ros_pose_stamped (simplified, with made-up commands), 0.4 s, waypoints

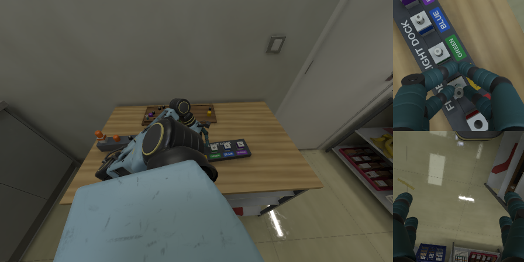R 411 -181 273, 0 0 -100, 0 100 0, 112, tips 19 -66 131, 19 66 131, -19 66 131, -19 -66 131. L 209 439 107, 39 -29 -88, -60 -80 0, 0, tips 19 6 130, 19 -7 130, -19 -12 131, -19 14 131. Base. Head 74 47. Camera 73 77 618, 18 65 -73, 96 -27 0
right_pose: {position: {x: 0.4113, y: -0.1815, z: 0.2734}, orientation: {x: 0.000, y: -1.000, z: 0.000, w: 0.001}}
right_gripper: {position: 0.1117}
right_thumb: {thumb_x: 0.0186, thumb_y: -0.0658, thumb_z: 0.1312}
right_index: {index_x: 0.0186, index_y: 0.0657, index_z: 0.1312}
right_middle: {middle_x: -0.0186, middle_y: 0.0657, middle_z: 0.1312}
right_ring: {ring_x: -0.0186, ring_y: -0.0657, ring_z: 0.1312}
left_pose: {position: {x: 0.2094, y: 0.4391, z: 0.1069}, orientation: {x: 0.918, y: -0.309, z: 0.237, w: 0.079}}
left_gripper: {position: 0.0000}
left_thumb: {thumb_x: 0.0186, thumb_y: 0.0059, thumb_z: 0.1305}
left_index: {index_x: 0.0186, index_y: -0.0073, index_z: 0.1304}
left_middle: {middle_x: -0.0186, middle_y: -0.0119, middle_z: 0.1314}
left_ring: {ring_x: -0.0186, ring_y: 0.0137, ring_z: 0.1311}
base: {forward: 0.0000, left: 0.0000, turn_left: 0.000}
head: {pan: 1.295, tilt: 0.825}

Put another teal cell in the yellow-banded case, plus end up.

right_pose: {position: {x: 0.4114, y: -0.1810, z: 0.2734}, orientation: {x: 0.000, y: -1.000, z: 0.000, w: 0.001}}
left_pose: {position: {x: 0.2095, y: 0.4394, z: 0.0796}, orientation: {x: 0.918, y: -0.308, z: 0.236, w: 0.082}}
left_thumb: {thumb_x: 0.0186, thumb_y: 0.0049, thumb_z: 0.1294}
left_index: {index_x: 0.0186, index_y: -0.0037, index_z: 0.1295}
left_middle: {middle_x: -0.0186, middle_y: -0.0064, middle_z: 0.1295}
left_ring: {ring_x: -0.0186, ring_y: 0.0081, ring_z: 0.1293}
base: {forward: 0.0001, left: 0.0001, turn_left: -0.001}
head: {pan: 1.292, tilt: 0.824}
